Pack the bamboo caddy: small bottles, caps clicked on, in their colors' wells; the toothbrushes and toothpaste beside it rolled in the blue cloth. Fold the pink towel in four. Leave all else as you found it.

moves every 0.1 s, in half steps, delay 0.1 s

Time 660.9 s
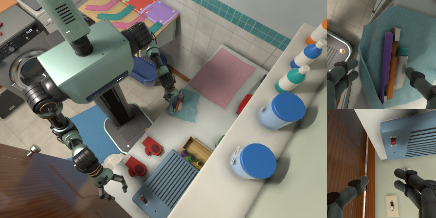C568 R448735240549564441577500564045t500468645i512531646m488530646e371744316 L521787381527596491591471471084t500551645i512450647m488450646e472725458

hold
hold
hold
hold
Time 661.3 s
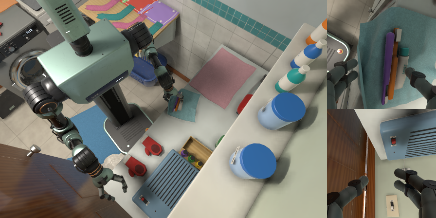C568 R448735240549564441577500564045t500468645i512531646m488530646e371744316 L520787381529595491591469471084t500551645i512450647m488449646e469725458

hold
hold
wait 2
L502494501498500499500
L503490503
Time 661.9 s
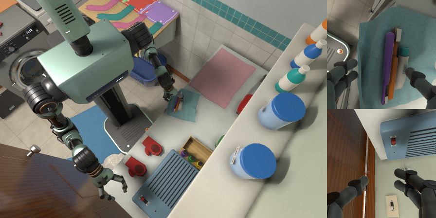C568 R448735240549564441577500564045t500468645i512531646m488530646e371744316 L520787381529595491591469471084t500551645i512450647m488449646e469725458

L506488502498500496500
L509488502499500494500
L510488503499500494500
L512490505497500495500
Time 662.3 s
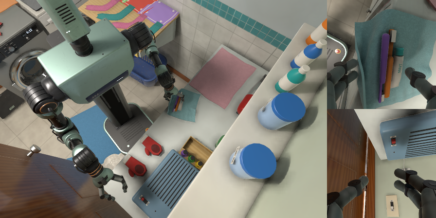C568 R448735240549564441577500564045t500468645i512531646m488530646e371744316 L522785381532594490590467471084t500551645i512450647m488449646e471724460

L515492504497500495500
L517494504
L520496504500498497500
L520496504
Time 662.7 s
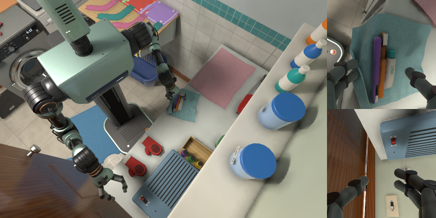C568 R448735240549564441577500564045t500468645i512531646m488530646e371744316 L525784382535593488589463472084t500551645i512450647m488449646e477720463

L519498503500500500500
L520498501
L518498500500500503500m500501501
L517500498502500504500m500502501
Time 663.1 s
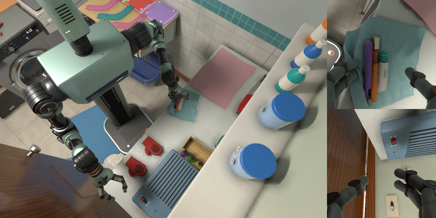C568 R448735240549564441577500564045t500468645i512531646m488530646e371744316 L529783382535593489589463472085t500551645i512450647m488448646e486717464

L514498499503500505500
L510496498503500505500m500503500
L507492498502500507500
L504490498501500506500
